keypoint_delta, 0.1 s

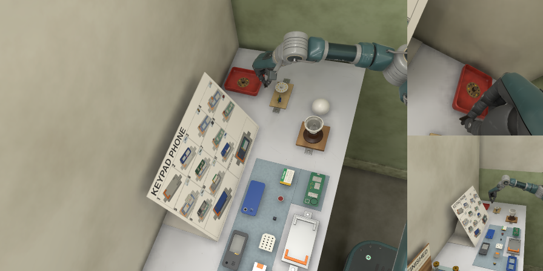R -2 1046 827, 0 100 -1, -82 1 58, 0, tips 15 41 124, 16 53 125, 6 44 63, -10 43 57, -22 42 52. Base. Camera 1148, -18 84 51, 98 20 0

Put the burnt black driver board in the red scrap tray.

R466512544498500500499500502t501509497i502490496m500501500r500500499l500500500 B500500500
